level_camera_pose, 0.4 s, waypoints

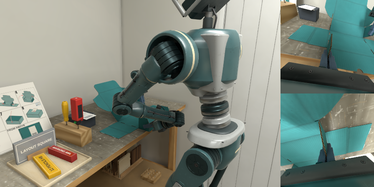R 20 451 1354, 23 96 -16, 58 0 81, 2. L 32 478 1058, -75 41 52, 58 1 82, 3. Base. Camera 507, 0 27 96, 100 0 0
R505613589523596484558500581002 L508619515425541552558501582003 B500500500

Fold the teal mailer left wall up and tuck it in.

R505613588518597487558500581000 L507618515431554548558502581001
